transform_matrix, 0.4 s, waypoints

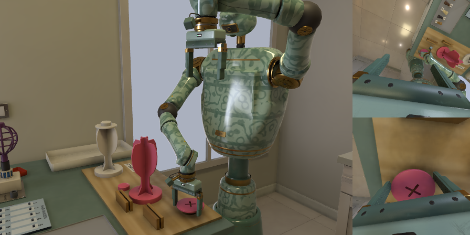R 382 36 41, 0 0 -100, 13 -99 0, 110. L 488 217 578, 1 0 -100, 0 -100 0, 110. Base. Camera 1096 782 628, -65 -73 -21, -75 66 0
right matrix: 0.991 0.135 0.002 0.382 0.135 -0.991 0.002 0.036 0.002 -0.002 -1.000 0.041; gripper: 0.110
left matrix: 1.000 0.003 0.012 0.488 0.003 -1.000 0.000 0.217 0.012 0.000 -1.000 0.578; gripper: 0.110
base: 0.000 0.000 0.000

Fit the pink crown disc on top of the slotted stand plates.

right matrix: 0.992 0.126 0.001 0.382 0.126 -0.992 0.001 0.036 0.001 -0.001 -1.000 0.040; gripper: 0.106
left matrix: 1.000 0.003 0.012 0.487 0.003 -1.000 0.000 0.217 0.012 0.000 -1.000 0.577
